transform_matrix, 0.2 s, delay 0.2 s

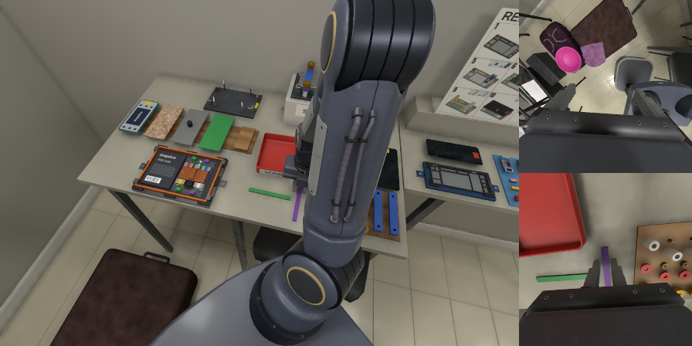R 273 -372 21, 0 0 -100, -77 -64 0, 20. L 276 406 365, 0 0 -100, 0 -100 0, 110. Base. Head -36 56. Camera 29 -42 674, 46 -33 -83, -59 -81 0
right matrix: 0.641 -0.768 -0.001 0.273 -0.768 -0.641 0.001 -0.372 -0.002 0.000 -1.000 0.021; gripper: 0.020
left matrix: 1.000 0.000 -0.002 0.276 0.000 -1.000 -0.001 0.406 -0.002 0.001 -1.000 0.365; gripper: 0.110
base: 0.000 0.000 0.000
head: -0.631 0.970

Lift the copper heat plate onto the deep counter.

right matrix: 0.640 -0.768 0.000 0.301 -0.768 -0.640 0.002 -0.343 -0.001 -0.002 -1.000 0.056
left matrix: 1.000 0.000 -0.001 0.275 0.000 -1.000 -0.001 0.406 -0.001 0.001 -1.000 0.365
